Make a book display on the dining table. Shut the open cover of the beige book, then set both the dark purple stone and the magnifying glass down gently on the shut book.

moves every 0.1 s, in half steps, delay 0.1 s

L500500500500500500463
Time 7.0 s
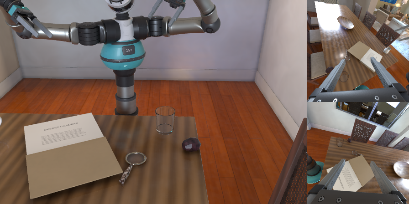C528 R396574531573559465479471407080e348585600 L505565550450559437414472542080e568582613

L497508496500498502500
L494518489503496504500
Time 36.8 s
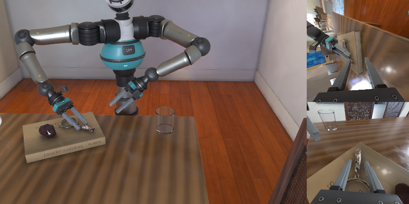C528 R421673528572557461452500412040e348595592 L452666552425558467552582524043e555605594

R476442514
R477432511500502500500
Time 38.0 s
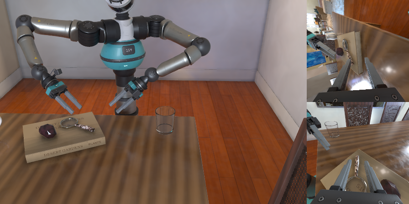C528 R416656531571557460451500413040e348580603 L452666552425558467552582524043e555605594

hold
hold
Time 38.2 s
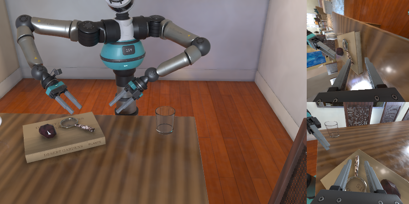C528 R416656531571557460451500413040e348580603 L452666552425558467552582524043e555605594

done
